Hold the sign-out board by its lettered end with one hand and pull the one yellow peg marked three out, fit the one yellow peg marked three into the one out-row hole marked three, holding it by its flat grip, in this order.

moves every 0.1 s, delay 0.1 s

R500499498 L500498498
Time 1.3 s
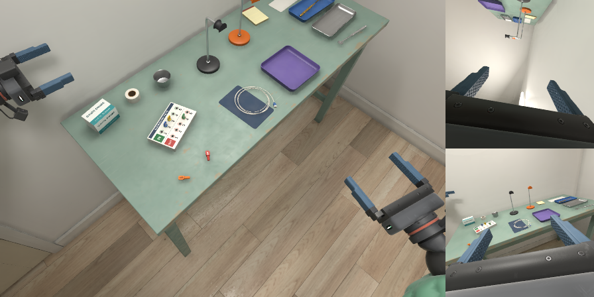C562 R580636312456507589589493545110e536671165 L400627377574507567433494574110e348662221

R500498498e512497494
Re528492482
Re540487474
R501499498e543484473
Re544482475
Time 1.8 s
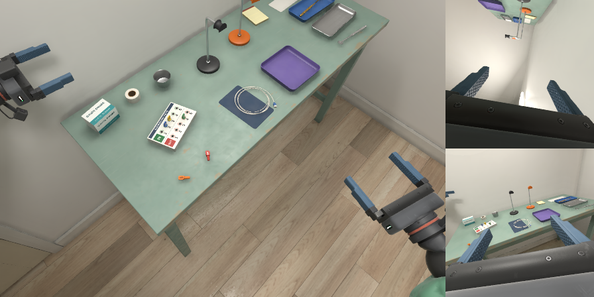C562 R580635312456507589589493545110e550666155 L400627377574507567433494574110e348662221

Re543480477
Re540478480
R499498499e540476482
Re538475484
R500499498e538474486
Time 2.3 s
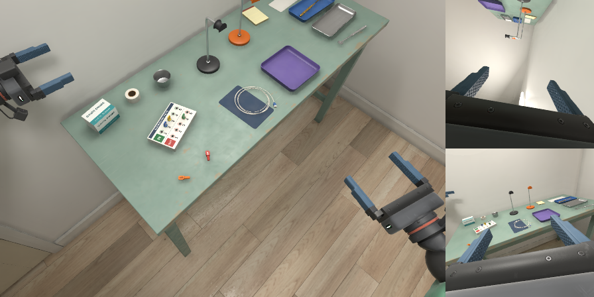C562 R580636313456507589589493545110e571655144 L400627377574507567433494574110e348662221

Re535474489
Re534473491
Re532473493 L499498499
Re529474495
Re527474497
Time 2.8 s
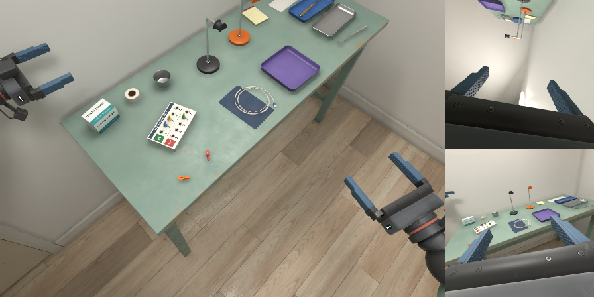C562 R580636312456507589589493545110e589641138 L400627377574507567433494574110e348662221

Re525474498
Re523476499
Re522476501
Re516482501
hold
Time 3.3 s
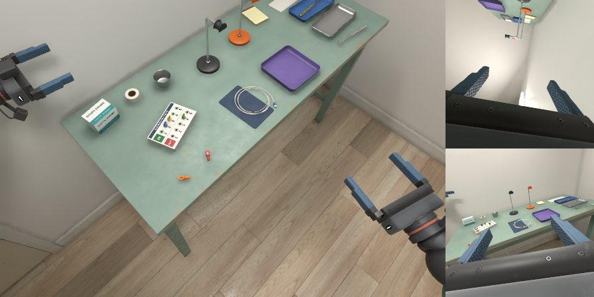C562 R580635312456507589589493545110e600628137 L400627377574507567433494574110e348662221

hold
hold
R490502503501501501500 L507504499502503502500
R480506508502503501500 L516510499504507504500
R468511513502505502500 L525517500506511506500
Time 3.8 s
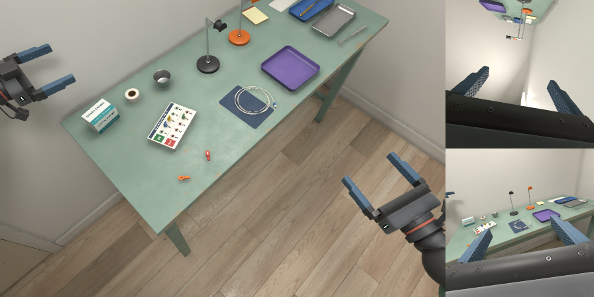C562 R576637314457506590590494543110e599630138 L404629377577508564437491577110e348662223

R462513516502507502500 L529520500507514508500
R456516516502508503500 L532522500507516509500
R457514516502508502500 L531522499508516509500
R458515515501507502500 L531522499508515509500
R459514514501507502500 L530521498508515509500
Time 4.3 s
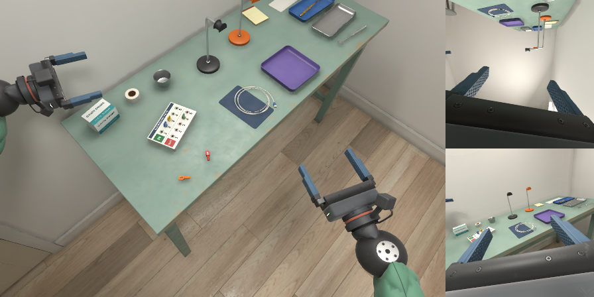C562 R555645323469501595595496531110e592638146 L419641378589513543462472588110e347662234

R460514513500507503500 L530520498508515509500
R460513513500507502500e497503526 L528521498508515509500
R462513512500507502500e496504527 L527520498508516509500
R462513511499507502500e492506527 L526518499508516509500
R465511511498507501500e492505528 L523517498508515509500
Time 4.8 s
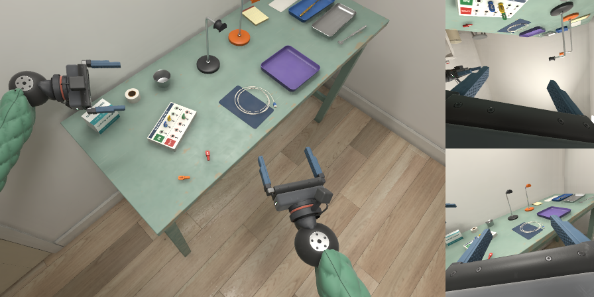C562 R535653329482500598598500518110e589641158 L434652378595524520493455589110e345660249

R464511510498507501500e488507528 L522516498508515510500
R465511509498507501500e486509528 L521516498508515510500
R468509509498507502500e485509527 L519514498508514509500
R469509509497507502500e484510527 L518513497508514509500
R471508509496506501500 L516512498508515510500
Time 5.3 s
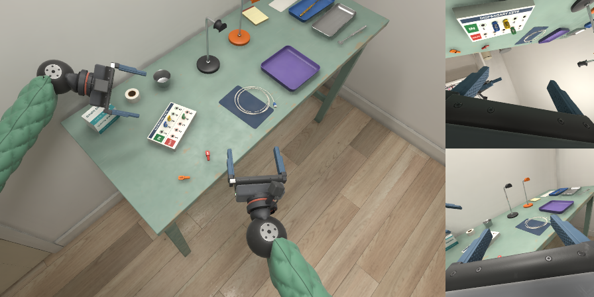C562 R517659335494504600600503506110e582646170 L445661378593538499523444580110e343656264

R471508508496506501500 L514511498508515510500
R473506508496506501500 L512509498508515509500
R472507507495506501500 L511509497509515510500
R475506507495507501500 L509507498509515510500
R476506507495507501500e479507525 L508506498508514510500
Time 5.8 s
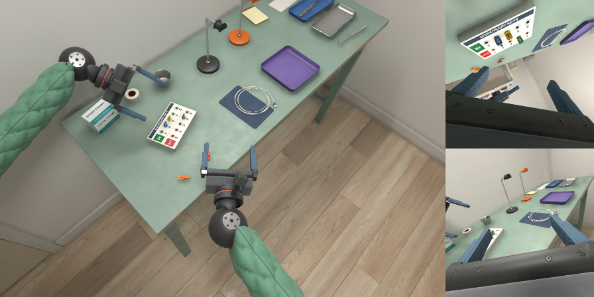C562 R503663340505512599600505494110e571651181 L451667378582555482553441561110e340649280

R475506507494506501500 L506506498508514510500
R477505508494506501500 L505505499509514510500
R477506507493506501500 L504504499509514510500
R476506507493505501500 L504503499508514511500
R478506507494505501500e479503524 L503502498507513510500
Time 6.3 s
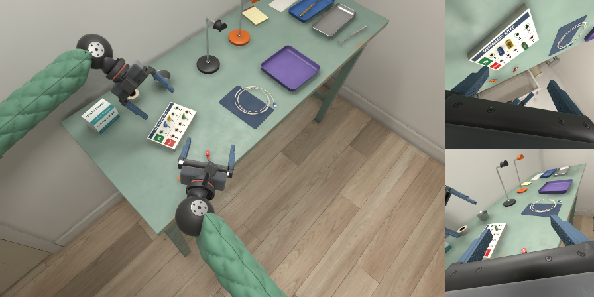C562 R491667344515524596598505483110e560655191 L454671378564572473576446536110e339640295

R486503504496503501500e492496522 L502501498505508506500
Re506489520
Re513485517 L500498498501501501500
R501498498500500500500e513484517
R495500501498501500500 L500499499502503502460
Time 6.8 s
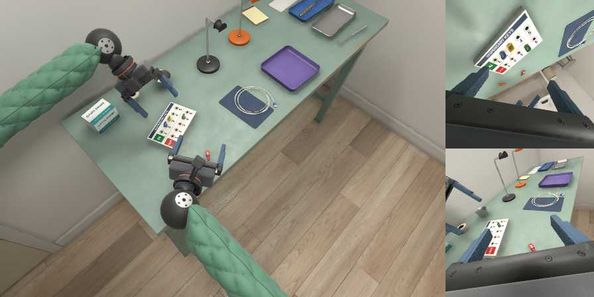C562 R487669345518527595598505480110e562650199 L455672378557577472582449527110e339637300

R485504505496503500500 L501502499504508506460
R477506508494505501500 L502502500507512510460
R475507508493505502500 L502501501508513511460
R475508508492505502500 L502501500508513511460
R474508507492505501500 L502501500509514511473
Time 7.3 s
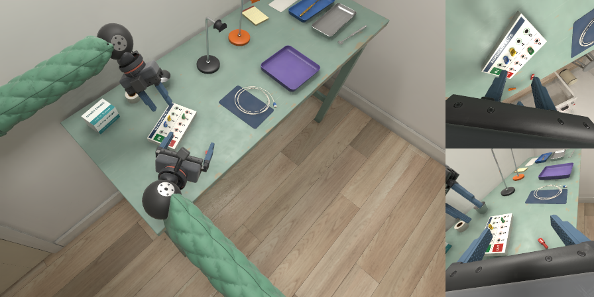C562 R476673349524537590596504473110e549653207 L455674379539588471592461505028e340630310

R475507507492505501500 L502501500509513511500
R473507507492504502500 L502501500508513512500
R473507507492504502500 L502501500508513512500
R472507508492504502500 L502500501508513512500
R473507506492504502500 L502501501507513512500
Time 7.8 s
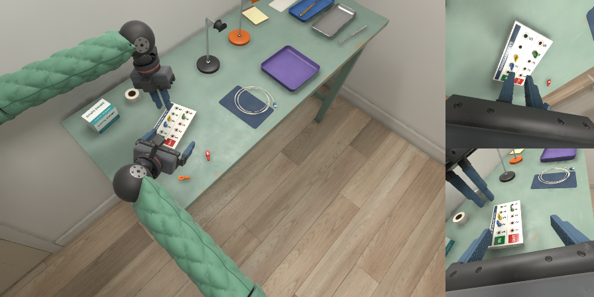C562 R463677354529550581594502465110e531655216 L457675379513597478596482478019e344623321

R474505505492503502500 L502500502507513511500
R478503504494502501500e474496519 L502500501506511510500
R481502503495502501500e483492520 L502499500505508508500
R489501501e491491517 L502499500504505505500
R495499500 L501498499502503502500
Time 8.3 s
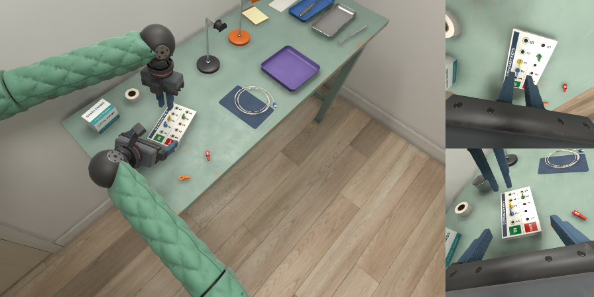C562 R452680356532559574592500461110e521654223 L457676381494599487592501461019e350621328

R499499499499500500500
hold
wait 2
R500498498 L500498499
R500497498 L500497498
R500497498
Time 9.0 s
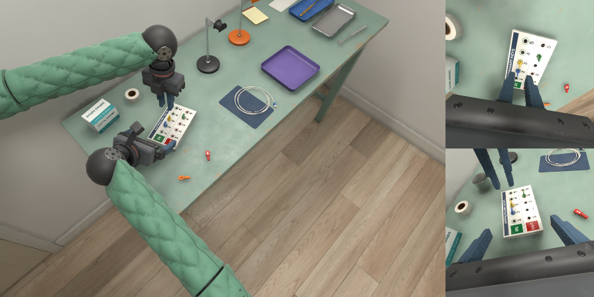C562 R452680356532560574592499461110e520653223 L457676381493599487592501460019e350620328

hold
L500498498
hold
R501500499
R502507503 L500502498498500501500
R503514508e495497506 L500506498497500501500
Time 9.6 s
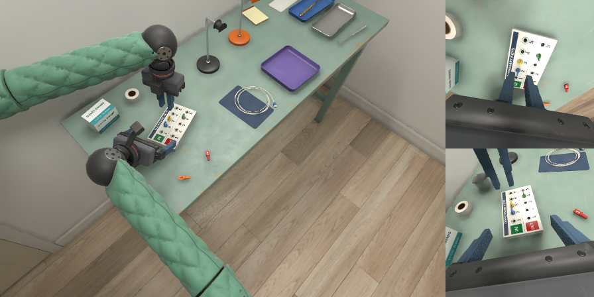C562 R452681357532560574592499461110e520653223 L457676380493599486592501460019e350621328

R504519510e496496508 L499510498495500502500
R504519509e500492512 L498512498494499503500
R503518506e500493510 L498512498493499503500
R503515505e498494509 L498512498494500502500
R502515503e500493510 L499510497495500501500
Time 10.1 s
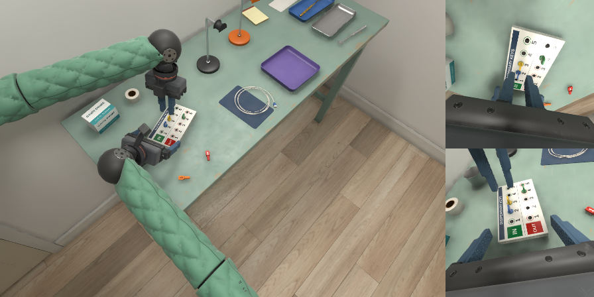C562 R454691362532560574592499461110e520651226 L457683380489596476592500461019e355624328

R502512503500500501478e499493510 L499509497497500501500
R502507502e497495506 L499508498
L499507499
L500507499500500500500
L500507499
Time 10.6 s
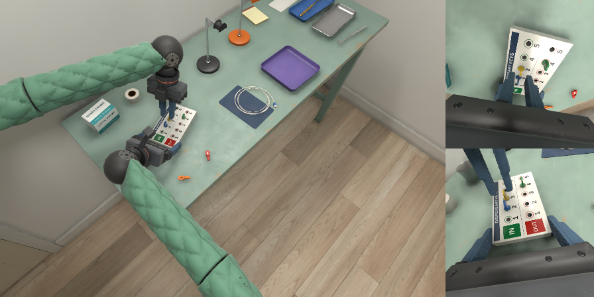C562 R455695363532560574592500460100e521650228 L457688379489596473592500461019e356626327

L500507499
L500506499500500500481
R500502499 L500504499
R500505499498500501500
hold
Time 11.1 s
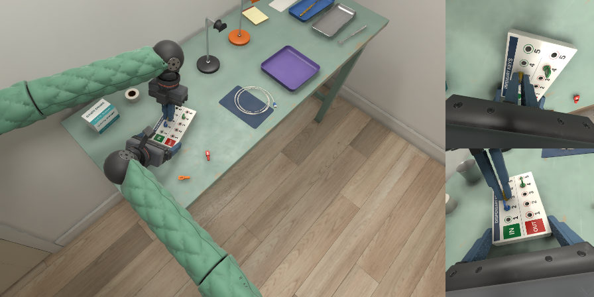C562 R455695363531560574592500461100e520650228 L457692379489595473592500461002e357627327

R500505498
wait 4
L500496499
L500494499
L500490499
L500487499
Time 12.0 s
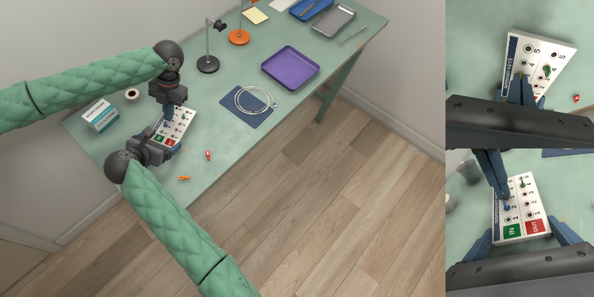C562 R455695363531560574592500460100e520650228 L457691379489595473592500461003e357626327

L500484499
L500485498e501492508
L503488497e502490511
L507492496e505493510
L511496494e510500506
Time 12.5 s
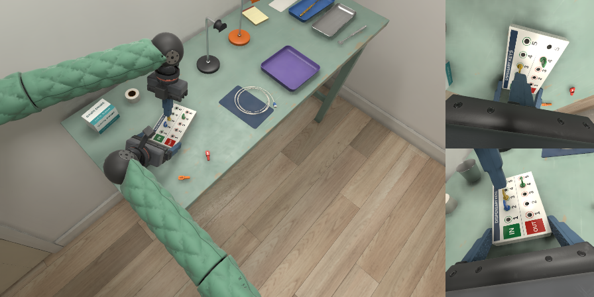C562 R454695363531560574592500460100e520650228 L458685379488595473592500461000e356622330

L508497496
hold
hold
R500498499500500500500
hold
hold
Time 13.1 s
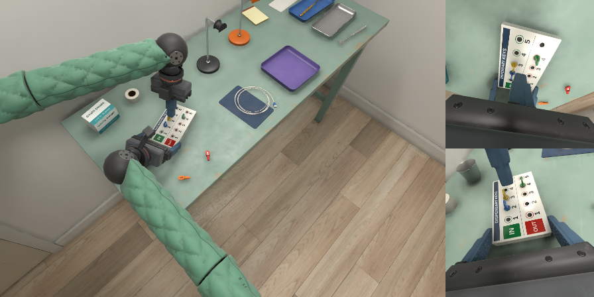C562 R454695363531560573592500460100e520651228 L460685378489595472592500461000e357622331

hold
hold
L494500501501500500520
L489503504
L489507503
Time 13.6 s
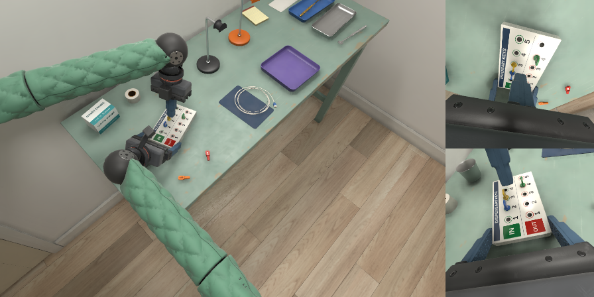C562 R454695363531560573592500461100e520651228 L459685379489596473592500461004e355621330

L494510501
L498511500
L500510499
hold
L500501499
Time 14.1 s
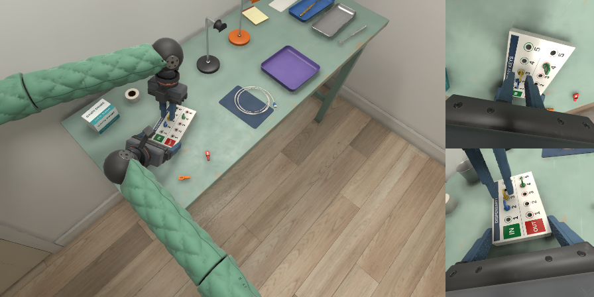C562 R455695363531560573592500460100e520651228 L456691380489596473592500461020e355623329

hold
L500499499500500500480
hold
hold
hold
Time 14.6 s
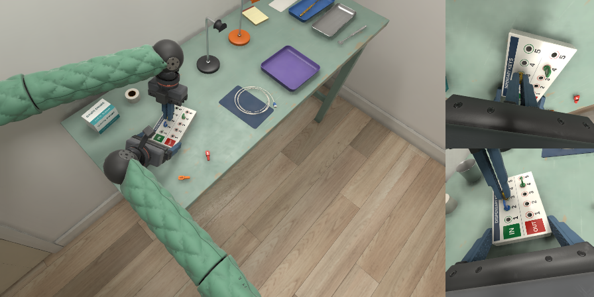C562 R454695363531560573592500461100e520651228 L456691380489596473592500461002e355623329

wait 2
R500502498e499495507
R500504498e501493510 L500497498
R500505498e499494508 L500496498
L500494499
L500491499
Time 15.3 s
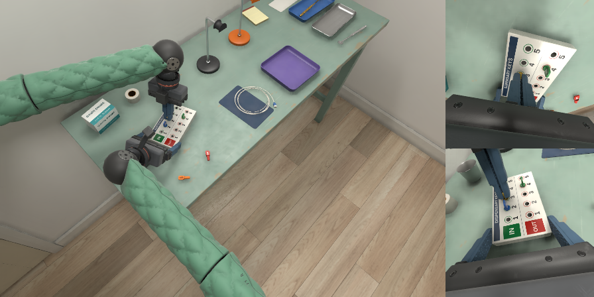C562 R454695363532559574592500460100e522649229 L457691380488596473592500461002e355622329

L500489499
L500487499
L501486498
L503488497
L507492496
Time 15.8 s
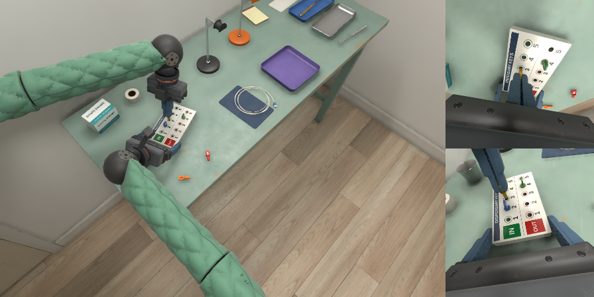C562 R454695363532560574592500460100e522649230 L457686379489596473592500461002e355621330

L514496493
L519498491
L518501490
L515503492
L508503495
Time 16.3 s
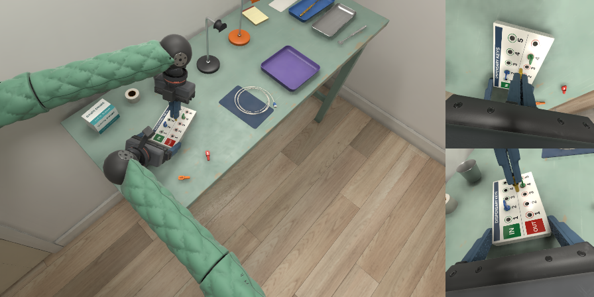C562 R454695363532560574592500460100e522649230 L464685376489596473592500461002e361625330

L502502498
L500501499
hold
hold
hold
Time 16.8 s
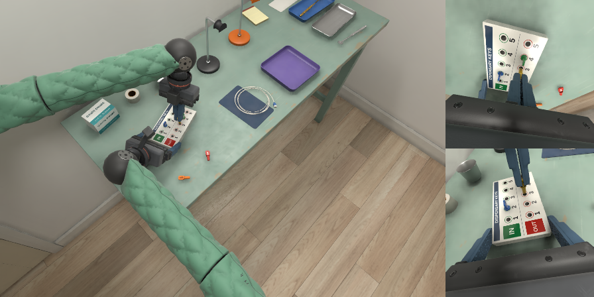C562 R454695363532559574592500460100e522649230 L466687376489596473592500461002e362625330

hold
L500499498
L500501498
L500503498
L500504499
L500504499
L500505499
